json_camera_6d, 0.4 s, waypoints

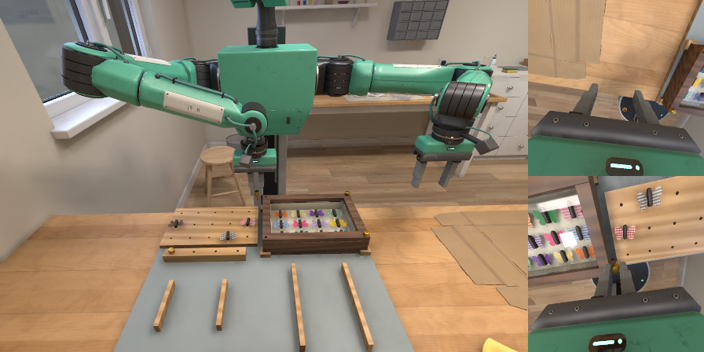R -21 41 714, 3 85 53, -100 3 1, 13. L 424 15 641, 3 84 54, -100 3 2, 60. Base. Camera 528, -3 -85 -53
{"right": {"position": [-0.021, 0.041, 0.714], "rotation": [0.005, 0.530, -0.848, -1.000, 0.026, 0.011], "gripper": 0.013}, "left": {"position": [0.424, 0.015, 0.641], "rotation": [0.002, 0.536, -0.844, -0.999, 0.028, 0.015], "gripper": 0.060}, "base": [0.000, 0.000, 0.000]}

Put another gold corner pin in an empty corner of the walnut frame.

{"right": {"position": [0.003, 0.029, 0.735], "rotation": [-0.002, 0.529, -0.848, -1.000, 0.022, 0.016], "gripper": 0.000}, "left": {"position": [0.424, 0.015, 0.641], "rotation": [-0.001, 0.534, -0.845, -1.000, 0.024, 0.016], "gripper": 0.060}, "base": [0.000, 0.001, -0.001]}
